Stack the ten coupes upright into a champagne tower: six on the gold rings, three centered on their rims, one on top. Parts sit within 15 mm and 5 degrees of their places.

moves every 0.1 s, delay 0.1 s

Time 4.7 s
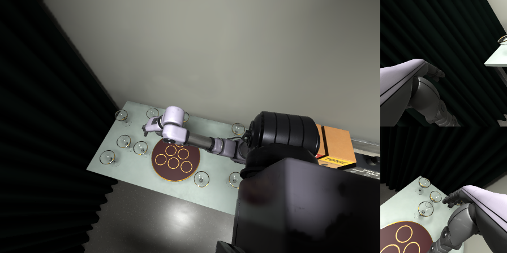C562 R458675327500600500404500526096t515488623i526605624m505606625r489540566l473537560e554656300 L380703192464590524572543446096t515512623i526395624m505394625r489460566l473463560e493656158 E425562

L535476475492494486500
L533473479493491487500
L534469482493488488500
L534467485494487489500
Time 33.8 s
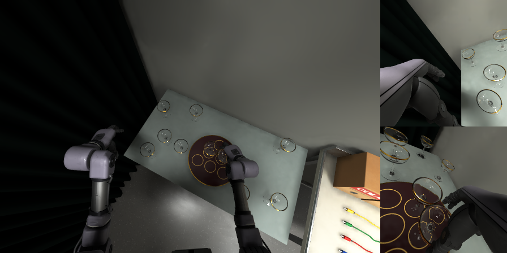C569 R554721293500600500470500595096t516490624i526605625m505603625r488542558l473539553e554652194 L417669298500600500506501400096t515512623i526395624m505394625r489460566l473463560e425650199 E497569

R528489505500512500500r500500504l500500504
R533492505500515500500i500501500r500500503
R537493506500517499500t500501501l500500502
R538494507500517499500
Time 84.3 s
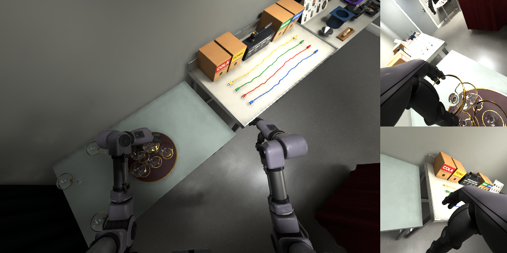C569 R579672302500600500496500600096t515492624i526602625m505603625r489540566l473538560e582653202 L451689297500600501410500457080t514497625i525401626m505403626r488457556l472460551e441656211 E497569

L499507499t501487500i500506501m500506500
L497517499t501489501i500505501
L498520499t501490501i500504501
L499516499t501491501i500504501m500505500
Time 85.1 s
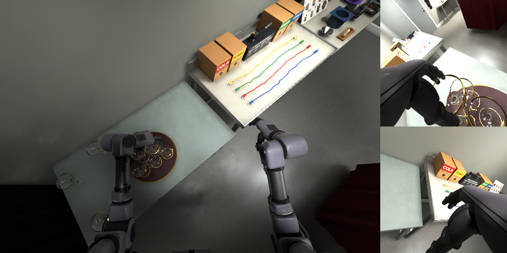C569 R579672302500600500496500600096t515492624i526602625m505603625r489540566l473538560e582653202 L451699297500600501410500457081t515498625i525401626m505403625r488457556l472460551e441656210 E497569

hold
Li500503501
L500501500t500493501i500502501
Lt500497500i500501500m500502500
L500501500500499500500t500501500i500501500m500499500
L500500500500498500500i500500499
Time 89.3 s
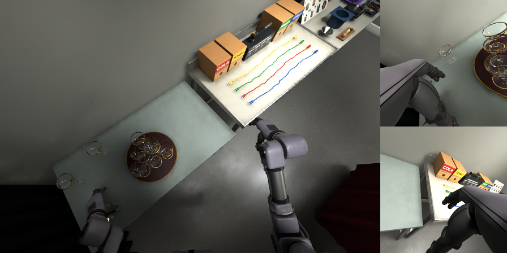C569 R575669305500600500495500600096t515492624i526602625m505603625r489540566l473538560e580650205 L400702231500600501576500435096t515512623i526396625m505394625r489460566l473462559e423622139 E497569

L485512479500482500500
L485512479500482500500
L485512479499482501500
L485512479499482501500
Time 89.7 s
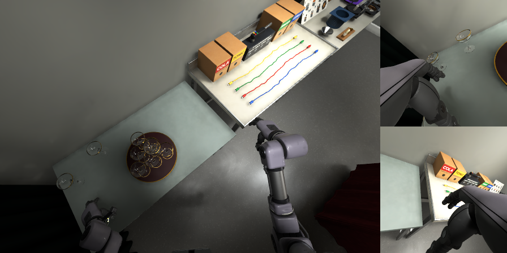C569 R579672302500600500496500600096t515492624i526602625m505603625r489540566l473538560e582653202 L396711223500600501589500454096t515512623i526396625m505394625r489460566l473462559e424625138 E497569

L486513480500482500500
L485513479500482500500
L485513479500482500500
L486513480500483500500
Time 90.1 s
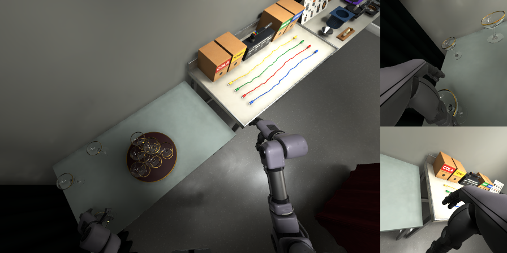C569 R575669305500600500495500600096t515492624i526602625m505603625r489540566l473538560e580650205 L387713214500600501598500481096t515512623i526396625m505394625r489460566l473462559e421621139 E497569

L486513481500484500500
L489511485499487500500
L492509489499490500500
L496506494500494500500
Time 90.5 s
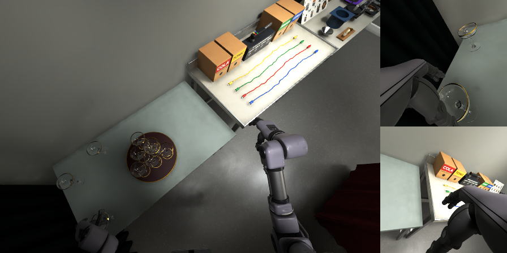C569 R579672302500600500496500600096t515492624i526602625m505603625r489540566l473538560e582653202 L384722206500600501600500502096t515512623i526396625m505394625r489460566l473462559e420626140 E497569

L498502497
hold
hold
L501510501
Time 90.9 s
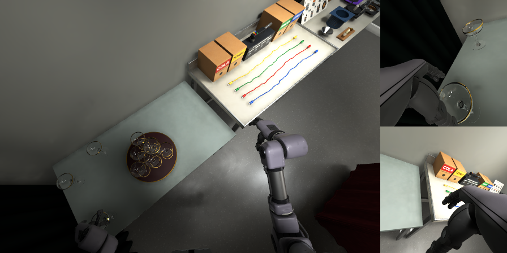C569 R579672302500600500496500600096t515492624i526602625m505603625r489540566l473538560e582653202 L383723205500600501600500506096t515512623i526396625m505394625r489460566l473462559e420626141 E497569

L501519501
L501521501
L500517500
L500510500
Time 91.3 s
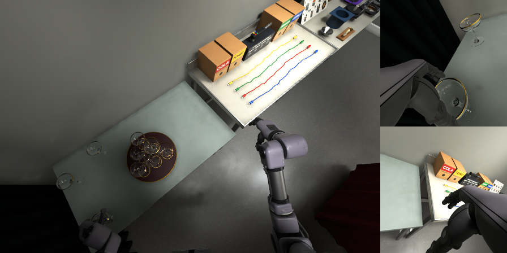C569 R579672302500600500496500600096t515492624i526602625m505603625r489540566l473538560e582653202 L383730205500600501600500505096t515512623i526396625m505394625r489460566l473462559e423630144 E497569

L500503500
hold
hold
Lt500494501i500501500m500501500
Lt500491502i500505501m500505500
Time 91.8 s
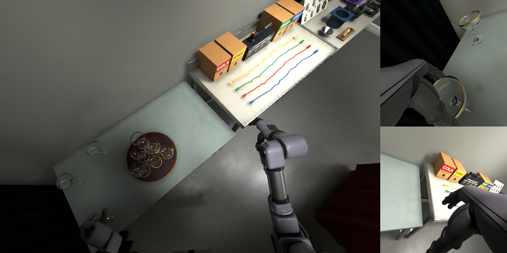C569 R579672302500600500496500600096t515492624i526602625m505603625r489540566l473538560e582653202 L383732205500600501600500505096t515512623i526396625m505394625r489460566l473462559e424632145 E497569

Lt500488501i499507500m500508500
Lt500494500i500500499m500511500
Lt500501500i501494498m500511500
Lt500498501i500497500m500499500
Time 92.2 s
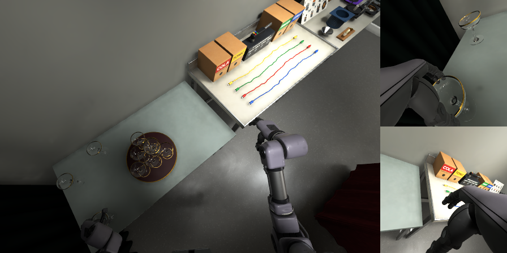C569 R579672302500600500496500600096t515492624i526602625m505603625r489540566l473538560e582653202 L383732205500600501600500505086t515503624i525400625m505404625r489460566l473462559e424632145 E497569

Lt500489502i500503501m500501500r500500498l500500498
Lt501479501i499509502m500502500r500500497
Lt501483501m500506500l500500497
L499496500t501485500i500508501m500510500r500500497
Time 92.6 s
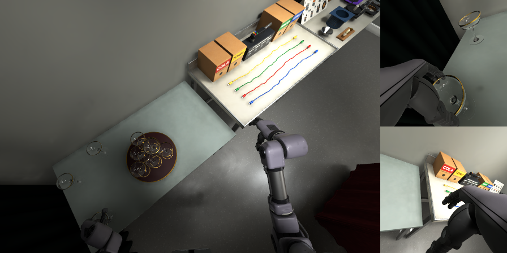C569 R579672302500600500496500600096t515492624i526602625m505603625r489540566l473538560e582653202 L383732205500600501600500505082t515498625i525401626m505402625r489460564l473462557e424632145 E497569

L500490501500501500500i499510502m500512500r500500497l500500498
L504484506500504500500m500511500l500500498
L508480512500507500500i500507502r500500497l500500498
L512477519500511500500
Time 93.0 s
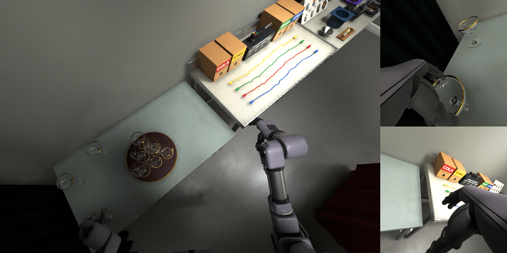C569 R575669305500600500495500600096t515492624i526602625m505603625r489540566l473538560e580650205 L382723207500600501600500503081t515499625i525402626m505404626r489460561l473462555e421626144 E497569

L515475525500514500500t501484501i500507501m500509500r500499497l500499498
L518475529500516500500
L519475531500518500500
L519475531500519500500r500499499l500499498
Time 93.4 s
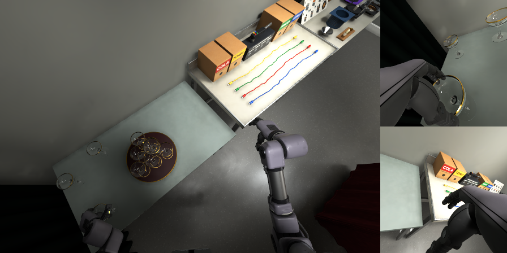C569 R579672302500600500496500600096t515492624i526602625m505603625r489540566l473538560e582653202 L392716218500600500598500480081t515499625i525403626m505404626r488459557l473462553e424628141 E497569

L519475531500518500500
L519477531501517500500
L519477532501518500500i500506501r500499499l500499499
L519479530500518500500
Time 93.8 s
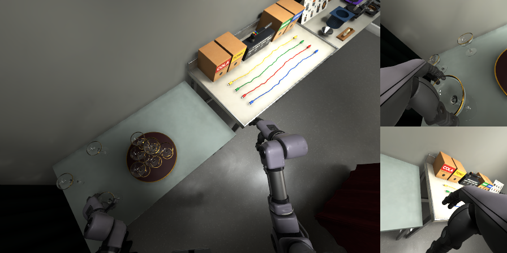C569 R579672302500600500496500600096t515492624i526602625m505603625r489540566l473538560e582653202 L400705232500600501588501453081t515499625i525403626m505404626r488458557l472461551e429630142 E497569

L519480530500518500500
L519480531500518499500
L519480531500518499500
L519481531500518500500
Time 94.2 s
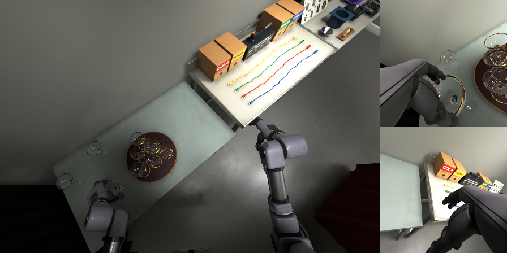C569 R579672302500600500496500600096t515492624i526602625m505603625r489540566l473538560e582653202 L409696245500600500572500431081t515499625i525402626m505404626r488457556l472460550e434636146 E497569

L519483530500518500500
L519484530500518500500
L519484531500518500500
L520485532500518500500
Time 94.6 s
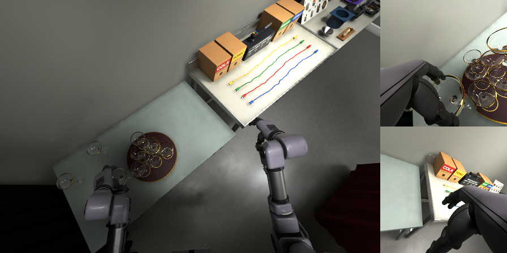C569 R579672302500600500496500600096t515492624i526602625m505603625r489540566l473538560e582653202 L417689258499600500551501414081t515499625i525402626m505404626r488457556l472460550e441643155 E497569

L519487531500518500500
L519490531500518499500
L519493531500518499500
L517498529500517500500
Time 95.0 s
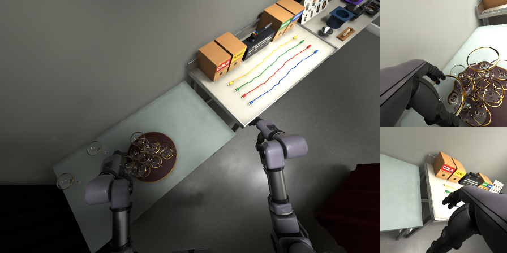C569 R579672302500600500496500600096t515492624i526602625m505603625r489540566l473538560e582653202 L426684272500600500525500403081t515499625i525402626m505404626r488457556l472460550e447650169 E497569

L515505524501514500500
L511513517500510500500
L506517509500506500500
L502511504
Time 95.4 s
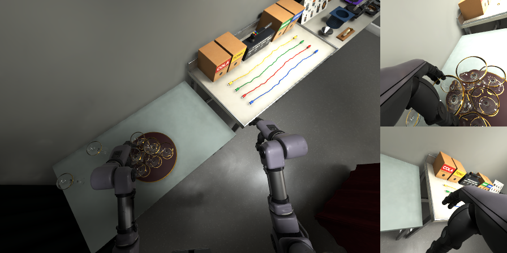C569 R575669305500600500495500600096t515492624i526602625m505603625r489540566l473538560e580650205 L429684282499600500508500400081t515499625i525402626m505404626r488457556l472460550e448650181 E497569

Lt500484500i500506501
L500500500
hold
L500501500t500486501i500506501m500507500
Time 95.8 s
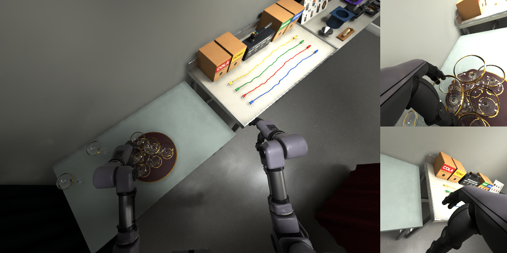C569 R579672302500600500496500600096t515492624i526602625m505603625r489540566l473538560e582653202 L433689282499600501505501400081t514499625i525402626m505404626r488457556l472460550e450654180 E497569

L499510500t500488501i500504501m500506500
L499519500t500490501i501503501
L500519500t501491501i501503501
L500515500t501492501i500504501
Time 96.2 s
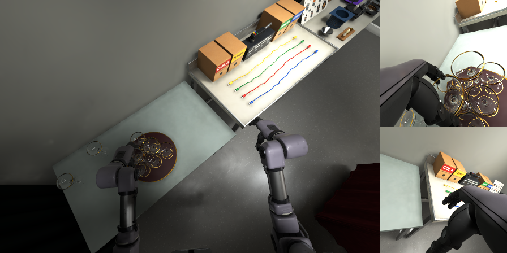C569 R579672302500600500496500600096t515492624i526602625m505603625r489540566l473538560e582653202 L432695282500600501506501400082t514499625i525401626m505403626r488457556l472460550e450654179 E497569

L500510500t501492501i500503501m500506500
L499507500t501492501i501503501m500505500
Lt501492501i501503501
Li500503500
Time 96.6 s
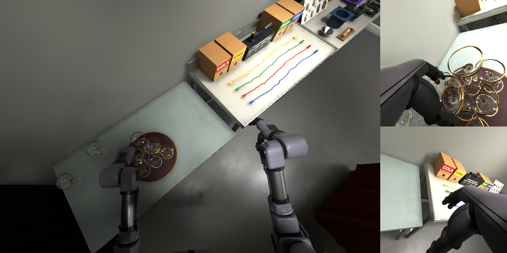C569 R579672302500600500496500600096t515492624i526602625m505603625r489540566l473538560e582653202 L432699282500600501506501400082t514500625i525401626m505404625r488457556l472460550e450654179 E497569

Lt500493500i500503500
Li501503500m500504500
Lt500495500i500501500m500503500
Lt500498500m500501500
L500501500500499500500t500501500i500499500m500499500
hold
L501499500t500501500m500499500
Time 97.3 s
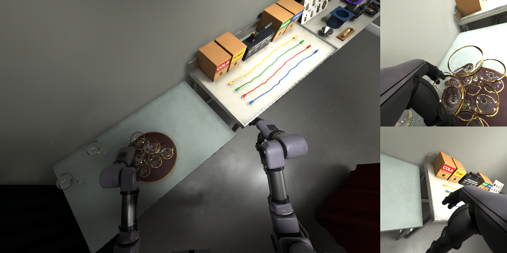C569 R575669305500600500495500600096t515492624i526602625m505603625r489540566l473538560e580650205 L429695283500600501508501400084t514501624i525401626m505403625r488457556l472460550e447650180 E497569

L500496500t500501501i500499500m500498500
L500493500t500503501i500497500m500497500
L500489500t501508499i500496499m500493500r500501503l500501503
L499485500500499500500t501509498i500496499m500493500r500502506l500501504
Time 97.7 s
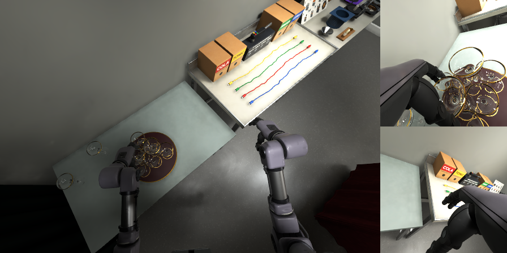C569 R575669305500600500495500600096t515492624i526602625m505603625r489540566l473538560e580650205 L429693283500600501508501400090t514504625i526398626m505400625r488457556l472460550e448650180 E497569

L491482498500497500500r500503507l500501504
L481482495500496500500i500496499r500501506l500501505
L468488491500493500500m500499500r500500504l500501504
L459495489499490500500r500500503l500501504
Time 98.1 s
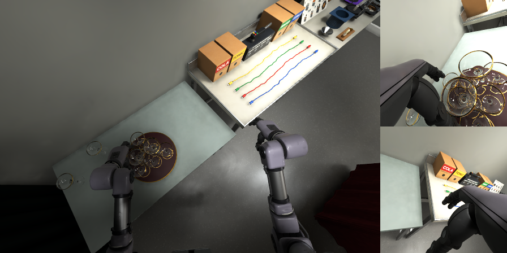C569 R579672302500600500496500600096t515492624i526602625m505603625r489540566l473538560e582653202 L426690281500600501512501401096t515512623i526396625m505394625r489460564l473462556e445654178 E497569

L454501488500489500500
L452505488500489500500
L451507487500488500500
L451508487500488500500
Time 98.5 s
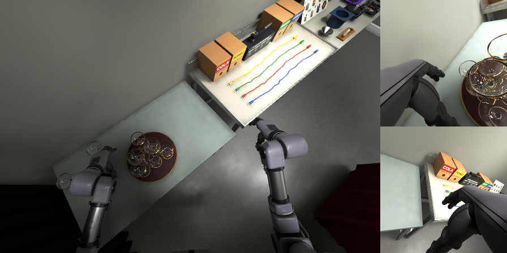C569 R579672302500600500496500600096t515492624i526602625m505603625r489540566l473538560e583653202 L403691275500600500531500405096t515512623i526395624m505394625r489460566l473462559e409641169 E497569

L453510487500489500500
L451511487500488500500
L452512488501488500500
L452513488501488501500
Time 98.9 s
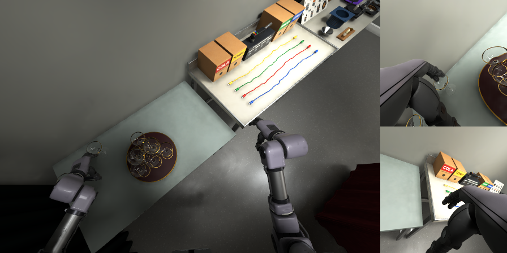C569 R579672302500600500496500600096t515492624i526602625m505603625r489540566l473538560e582653202 L384695270500600500545500411096t515512623i526395624m505394625r489460566l473462559e393629168 E497569

L454514488500489501500
L454515488500489500500
L453516487500489500500
L454516487500489501500
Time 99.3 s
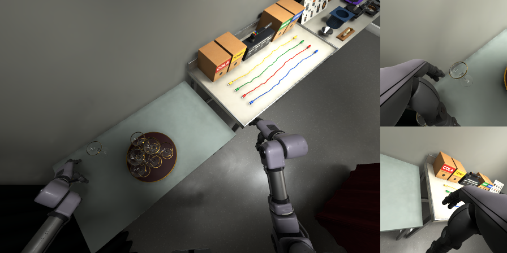C569 R575669305500600500495500600096t515492624i526602625m505603625r489540566l473538560e580650205 L357699264501600501562500422096t515512623i526395624m505394625r489460566l473462559e380614171 E497569

L455517488500489501500
L454518489500488500500
L454519488500489500500
L456521488500490501500
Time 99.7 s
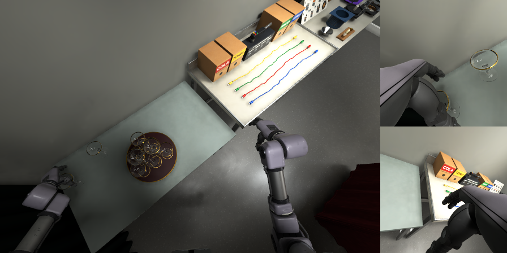C569 R579672302500600500496500600096t515492624i526602625m505603625r489540566l473538560e582653202 L342709260501600501572500431096t515512623i526395624m505394625r489460566l473462559e382620174 E497569

L461522490500490501500
L466522492500491501500
L476521494500494501500
L485519496500496500500
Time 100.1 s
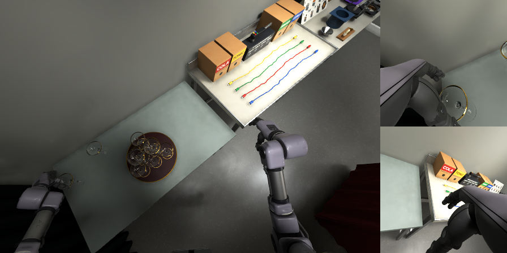C569 R579672302500600500496500600096t515492624i526602625m505603625r489540566l473538560e582653202 L326718256500600501581500442096t515512623i526395624m505394625r489460566l473462559e385628182 E497569

L494511499
hold
L500500500499500501500
hold
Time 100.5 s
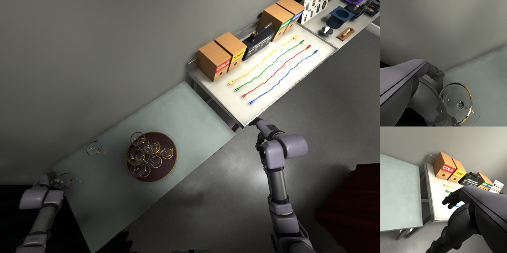C569 R575669305500600500495500600096t515492624i526602625m505603625r489540566l473538560e580650205 L320719254500600501583500445096t515512623i526395624m505394625r489460566l473462559e386628187 E497569

hold
hold
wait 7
L500510500
L501519499
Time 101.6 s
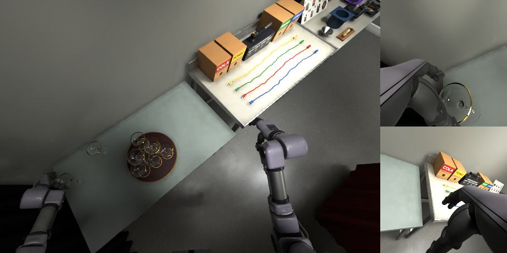C569 R579672302500600500496500600096t515492624i526602625m505603625r489540566l473538560e582653202 L323722255500600500582500443096t515512623i526395624m505394625r489460566l473462559e388632187 E497569

L502521500
L500518500
L500510501
hold
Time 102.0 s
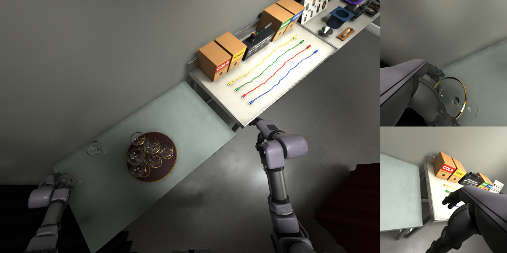C569 R579672302500600500496500600096t515492624i526602625m505603625r489540566l473538560e582653202 L323731255500600501582500443096t515512623i526395624m505394625r489460566l473462559e393638194 E497569

hold
hold
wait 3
Lt500492502i500504501m500502500
Lt500489502i499508501m500506500
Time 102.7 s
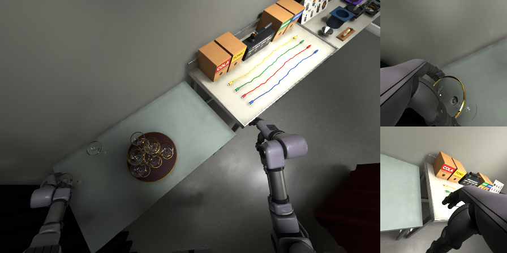C569 R579672302500600500496500600096t515492624i526602625m505603625r489540566l473538560e582653202 L323731255500600500582500443096t515512623i526395625m505394625r489460566l473462559e394638195 E497569

Lt500486501i499510501m500509500
Lt500495500i499511500m500511500
Lt500503500i500499500m500511500
Lt500496501i500501500m500499500
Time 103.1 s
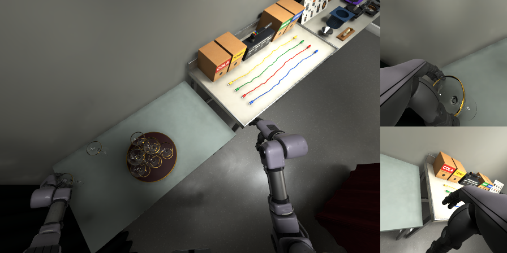C569 R579672302500600500496500600096t515492624i526602625m505603625r489540566l473538560e582653202 L323732255500600500583500443083t515502624i525405625m505404625r489460566l473462559e394638195 E497569

Lt501485502i500502501m500499500r500500497l500500498
Lt501477501i499508501m500501500
L499498500t501483501m500506500r500500497l500500497
L499494500i499512501m500509500r500500497
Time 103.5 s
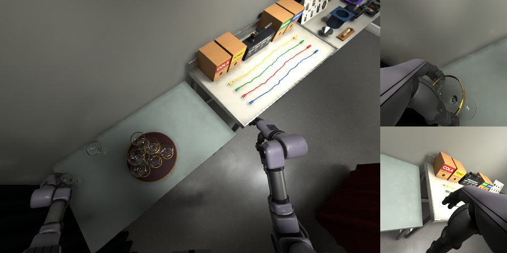C569 R579672302500600500496500600096t515492624i526602625m505603625r489540566l473538560e582653202 L323731255500600500583500443080t515498625i525402625m505403625r489460563l473462557e394638195 E497569

L502489501500501500500t501486500r500500497l500500498
L508485504500504500500l500500498
L517481508500507500500t501484500i499510501m500507500r500499497l500500498
L526477513500511500500
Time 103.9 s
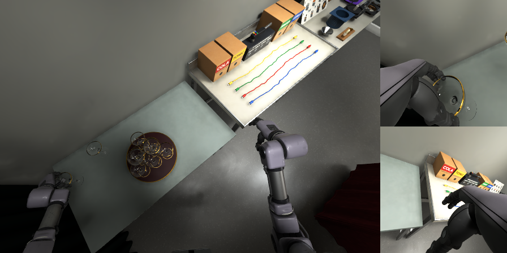C569 R579672302500600500496500600096t515492624i526602625m505603625r489540566l473538560e582653202 L326726256500600500580501440080t515499625i525405625m505405626r489460560l473462555e392636190 E497569

L533475516500515500500r500499497l500499498
L538475518500516500500
L541475520500517499500
L542475521500518499500r500499499l500499498
